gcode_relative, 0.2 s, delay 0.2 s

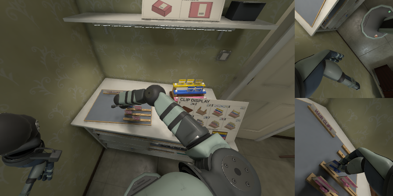R 650 -120 88, 11 -6 -99, 86 -49 13, 0, tips 11 33 105, 19 42 105, 5 45 105, -8 34 51. L 266 250 337, -71 44 -55, -62 0 79, 81, tips 13 10 103, 18 -89 104, 3 -90 105, -11 -90 102. Base. Head -26 47. Camera 128 -34 718, 61 -30 -73, -43 -90 0

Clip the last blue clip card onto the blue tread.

T1 G91 G1 X-6.7 Y-37.5 Z21.8 A0.1 B0.3 C0.8 S0.0
T1 M100 (ring) 0.0 0.0 -0.9
T2 G91 G1 X-0.2 Y0.4 Z0.0
